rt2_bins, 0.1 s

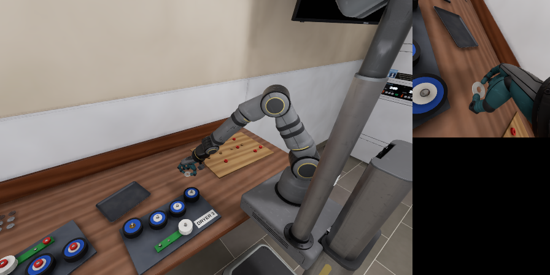R 433 285 909, 0 -1 -100, 84 55 0, 18, tips 14 18 91, 14 59 92, 5 38 53. Base. Camera -183 633 1540, 69 -51 -51, -58 -81 3

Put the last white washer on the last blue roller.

0 122 146 130 128 126 135 246 128 126 129 128 130 129 128 128 128 128 128 128
